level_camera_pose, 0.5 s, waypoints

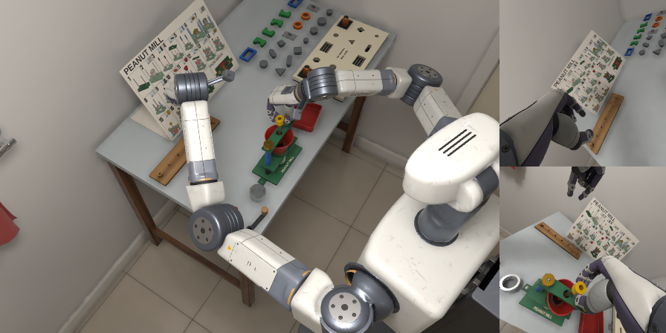R 67 1039 807, -1 100 0, -84 -1 54, 17, tips 15 30 125, 24 63 126, 6 61 125, -10 43 56, -22 42 51. L -183 966 790, 0 100 0, 44 0 -90, 16, tips 15 -25 125, 15 -69 126, 6 -43 74, -10 -40 66, -21 -39 59. Base. Camera 1268, -2 85 53, 100 2 0
R517760452499600500416499554017t500500500i500500500m500500500r500500500l500500500 L454741448500600500544500410016t500500500i500500500m500500500r500500500l500500500 B500500500

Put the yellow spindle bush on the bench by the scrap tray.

R513763467500600500404500527003t503524492i497484495m500491496l501500500 L454742448500600500544500410015r500499499
